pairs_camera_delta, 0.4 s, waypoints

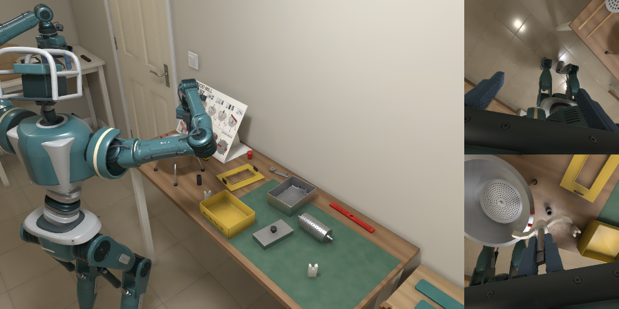R -166 -86 1527, 0 84 55, 94 18 -27, 11. L -737 -379 1546, 0 83 55, 93 20 -30, 110. Base. Camera 1020, 0 -83 -55

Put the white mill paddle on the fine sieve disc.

R: position x=-49 y=-44 z=+64 rotation rx=+0.1 ry=+26.6 rz=+17.3 grip=-11 | L: position x=+0 y=+0 z=+0 rotation rx=-0.1 ry=+0.0 rz=+0.0 | base forward=+0 left=+0 turn_left=+0.0
